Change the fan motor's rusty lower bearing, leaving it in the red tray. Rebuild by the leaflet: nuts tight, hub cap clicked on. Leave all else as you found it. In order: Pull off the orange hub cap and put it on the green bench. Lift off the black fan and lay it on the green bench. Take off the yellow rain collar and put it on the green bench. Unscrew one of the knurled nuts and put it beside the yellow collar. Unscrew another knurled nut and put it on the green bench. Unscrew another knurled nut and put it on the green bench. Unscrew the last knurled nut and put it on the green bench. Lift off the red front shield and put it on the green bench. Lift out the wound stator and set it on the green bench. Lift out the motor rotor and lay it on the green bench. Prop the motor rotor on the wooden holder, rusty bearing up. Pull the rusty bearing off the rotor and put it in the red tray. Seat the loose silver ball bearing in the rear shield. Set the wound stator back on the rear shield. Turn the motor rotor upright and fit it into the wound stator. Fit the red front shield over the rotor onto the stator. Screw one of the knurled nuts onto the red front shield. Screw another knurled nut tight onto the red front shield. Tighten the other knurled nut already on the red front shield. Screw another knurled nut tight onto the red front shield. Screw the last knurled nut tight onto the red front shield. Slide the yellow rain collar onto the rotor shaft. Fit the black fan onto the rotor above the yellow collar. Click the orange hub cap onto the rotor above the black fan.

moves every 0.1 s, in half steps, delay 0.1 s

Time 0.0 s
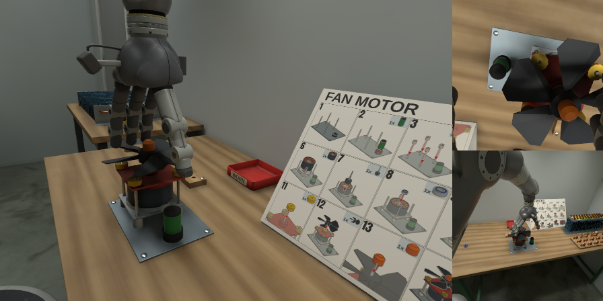C519 R470536356500600500431500572152t500408676i530590678m500590678r470590678e376436352

hold
Ri500503499r500503499
Ri500513494r500513494
Ri500520490r500520490
Ri500528482r500528482
Ri500522485r500522485
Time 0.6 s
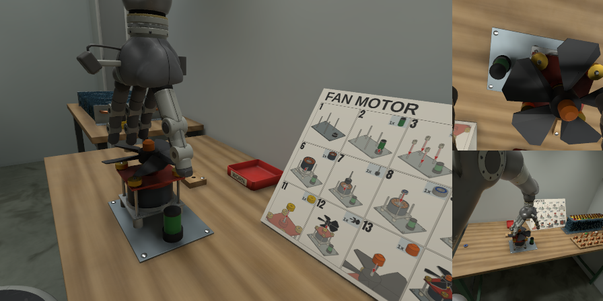C519 R470536356500600500431500572152t500408676i530609669m500590678r470609669e376436352

Ri500515489r500515489
Ri500507494r500507494
hold
Rt500501500i500501499m500499500r500501499
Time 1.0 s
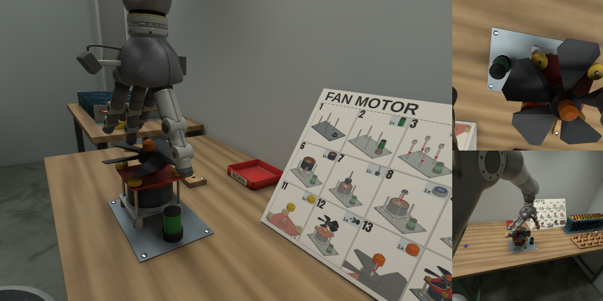C519 R470536356500600500431500572152t500407676i530621660m500590678r470621660e376436352

R488486507500510500500t500509500m500491500
R473464516500524500500t500512500m500488500
R456446525502542502500t500511500m500489500
R442438530504560502500t500509499m500490499
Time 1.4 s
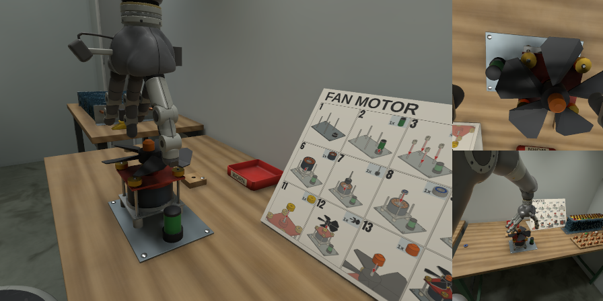C519 R464529359500600501445499584137t500418676i530622659m500578679r470622659e370431355

R436434532504570502500t500508499m500489499
R432432535504572504500t500507499m500489499
R442440532504560504500t500507500m500489500
R454452525502542502500t500507500m500494500
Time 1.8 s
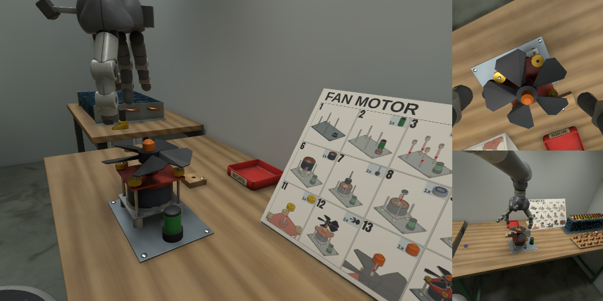C519 R449513367501600504498496600113t500427676i530623659m500564678r470623659e354423364

R469470516502524502500t500508500m500495500
Rt500508500
R500500500t500502501m500490501
Rt500516501i500499501m500469498r500499501
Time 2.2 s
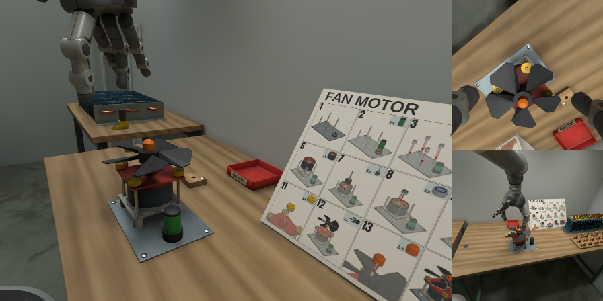C519 R447511368500600505505495600103t500434676i530623659m500560678r470623659e349421366

Rt500503500i500502498m500500501r500502498
R512502499500492500500t500510499m500499500
R530508498500478500500t500506499m500499500
R542522499500462500500t500508499m500488499
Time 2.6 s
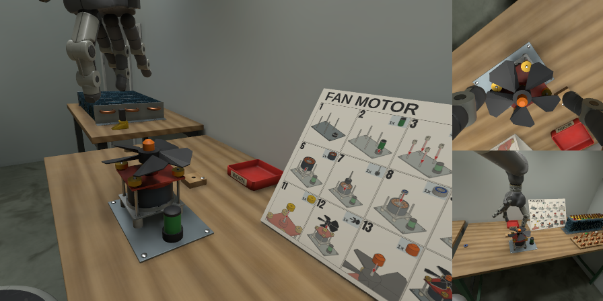C519 R450511368500600505497495600084t500442676i530622660m500550678r470622660e353422365

R550538499500450500500t500509500m500488500
R552548499500442500500t500511500m500488500
R548552499500440498500t500512500m500488500
R538548500500452498500t500512500m500489500
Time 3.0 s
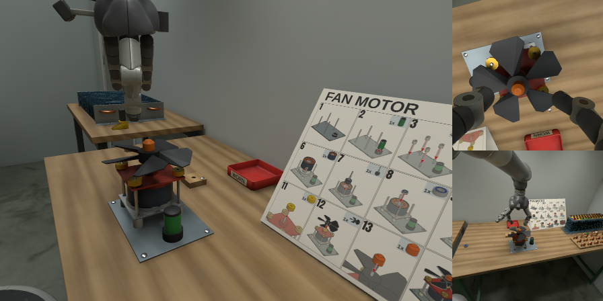C519 R461521368497600504455495589058t500453676i530622660m500535678r470622660e366429359

R526542500500466498500t500512500m500495500e535522480
R516528499500480498500t500512500m500497500
Rt500506499m500490498
R500500500t500515496i500499500m500474491r500499500
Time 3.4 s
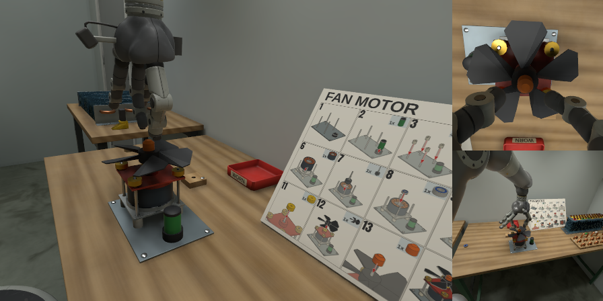C519 R464527368497600504441495580035t500466676i530622660m500524677r470622660e372432356

R498498500500500500500t500504500i500503497m500501500r500503497
R500500500t500511498i500502498m500492497r500502498
Rt500499502i500505496m500514505r500505496
R498510500t500498501i500505496r500505496
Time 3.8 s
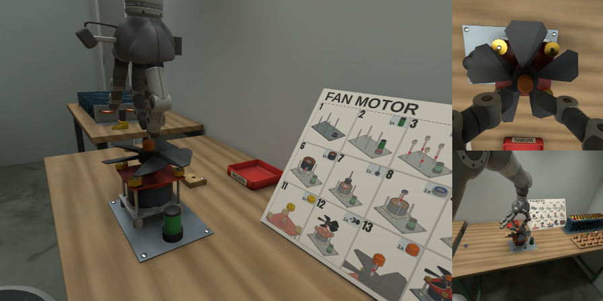C519 R464527368497600504440495580020t500474674i530620662m500518675r470620662e372432356

R498528500m500510503
R498538498i500503497r500503497
R500536500
R498524500i500501499r500501499
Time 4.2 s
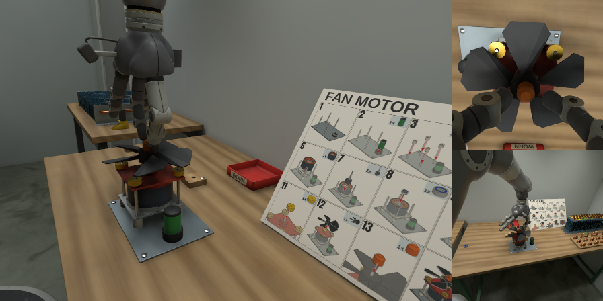C519 R464535368497600504440495580033t500471676i530624658m500527678r470624658e373433356

R498510500
R500502500
Rm500499500
Rt500504500m500495500
hold
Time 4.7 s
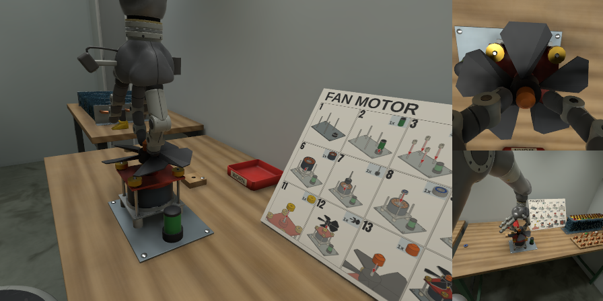C519 R464536368497600504441495580033t500471676i530625657m500527678r470625657e374433356

Rt500504500m500495500
Rt500504500m500494500
Rt500504500m500495500
Rt500504500m500494500
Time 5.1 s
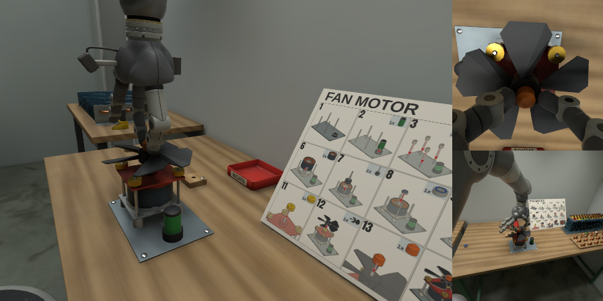C519 R464536368497600504441495580022t500475676i530625657m500520678r470625657e374433356

Rt500499500m500494500
Rt500501500m500498499
Rt500516494i500496504m500476489r500496504
Rt500530486i500493506m500459475r500493506
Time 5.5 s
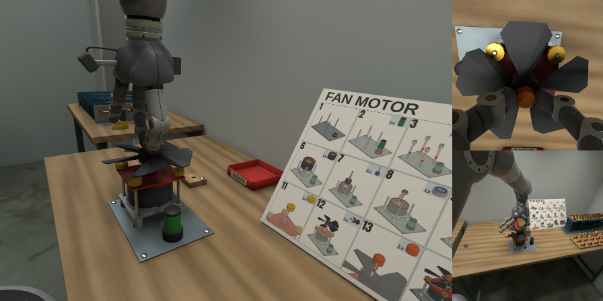C519 R464536368497600504441495580019t500475676i530625657m500517679r470625657e374433356

Rt500537480i500493506m500449464r500493506
Ri500492506r500492506
R500498500498500498500i500492506m500447463r500492506
Rt500535482i500492506r500492506
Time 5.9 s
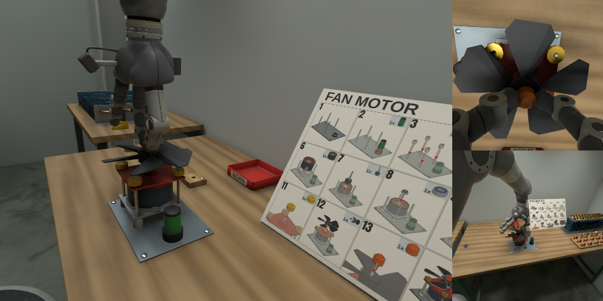C519 R464536368497600504441494580016t500479675i530616664m500517678r470616664e374433355

Ri500492505r500492505
R502498498i500492505r500492505
Rt500534482i500493504r500493504
R500494498i500492504m500447462r500492504
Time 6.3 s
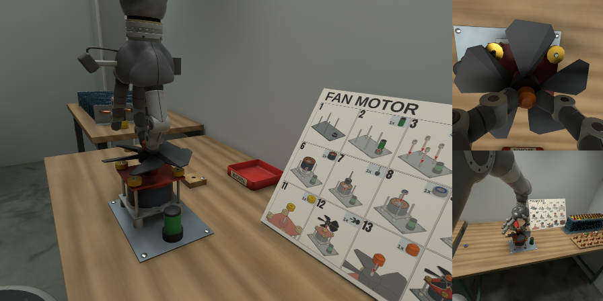C519 R464536368497600504441494580015t500479675i530606671m500518678r470606671e374433355

R500488498
R500482500i500494503r500494503
R500480502t500533483i500494503r500494503
R500480502
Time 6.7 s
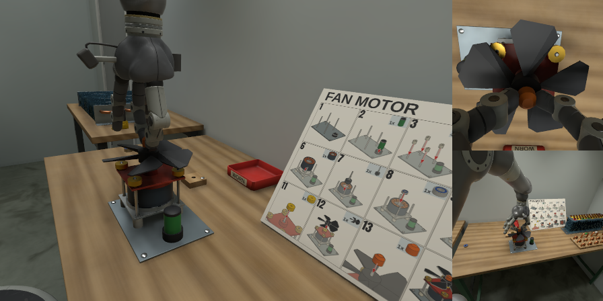C519 R464533368498600504440496580014t500480674i530599674m500517678r470599674e373433356

R500472500
R493468516
R487470543
R482486567
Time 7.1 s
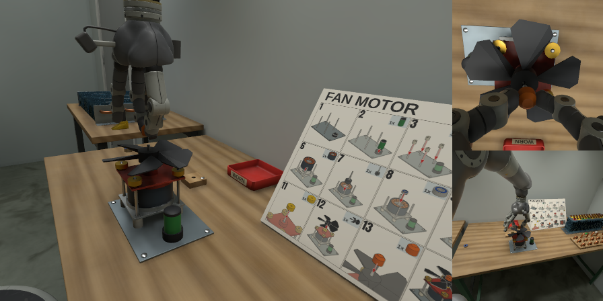C519 R463527370498600503441496580014t500480674i530595676m500517678r470595676e370431359

R479510584
R478530588
R478540586
R477548582
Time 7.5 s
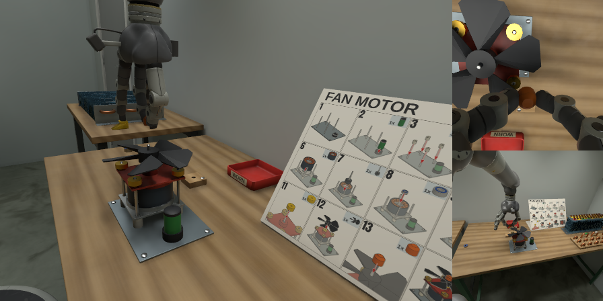C519 R459531389498600503441496580014t500480674i530595676m500517678r470595676e370430364

R479556578
R481564573
R482568567
R484574557e535522510
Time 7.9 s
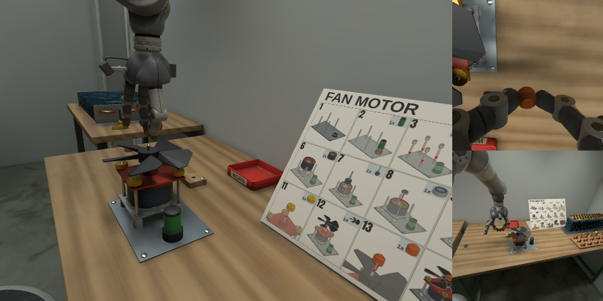C519 R454544406497600503441496580014t500480674i530595676m500517678r470595676e375432369

R487582547
R492582531
R493576518
R499560508
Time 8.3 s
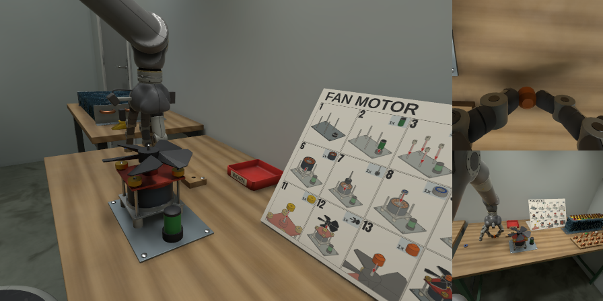C519 R452562415497600503441496580014t500480674i530595676m500517678r470595676e384438371

R500544502
R500526500
Rt500531484m500449464
Rt500515494m500472487
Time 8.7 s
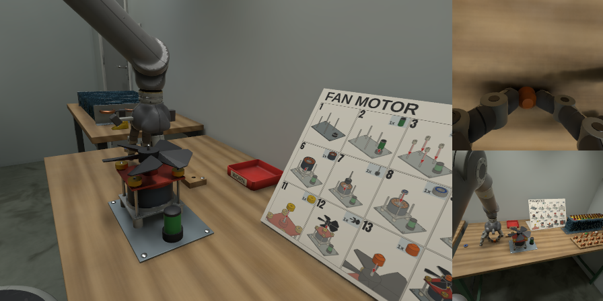C519 R452570415498600503441496580014t500480674i530595676m500517678r470595676e387441372

R500502500t500499500m500499500
Rt500498500m500501500
Rt500497500m500502500
Rt500497500m500503500
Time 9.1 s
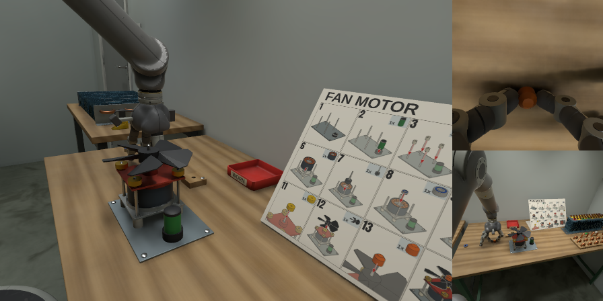C519 R452570416498600503441496580019t500477674i530595676m500520678r470595676e387441372

Rt500492501i500510495m500509500r500510495
Rt500490502i500517491m500510500r500517491
Rt500488502i500523486m500510499r500523486
R500502498t500488502i500519487m500503499r500519487
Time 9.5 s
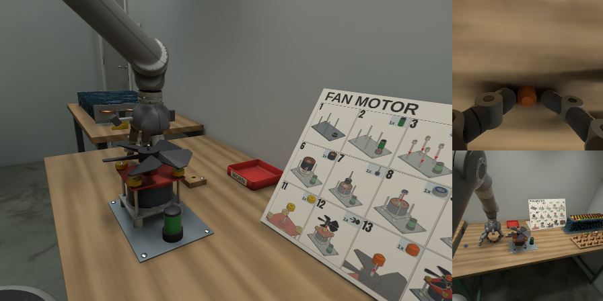C519 R451570416498600503440496580033t500473674i530611668m500529678r470611668e387441372

Rt500488502i500510492m500499500r500510492
Rt500490502i500506494r500506494
Rt500491502i500505496r500504496
Rt500493502i500503497r500504496
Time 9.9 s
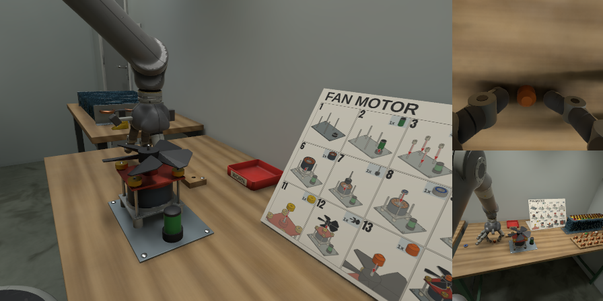C519 R451570416498600503440496580039t500466675i530619662m500528678r470622659e387441372

Rr500503498
Rt500495502i500505496
Ri500508493
R502492498t500496502
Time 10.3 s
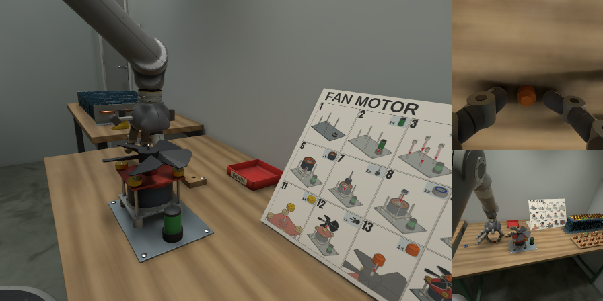C519 R451569416498600503440497580040t500464676i530623659m500528678r470625657e386441372

R502480498i500504496
R500482498t500503500
Rt500508499
hold
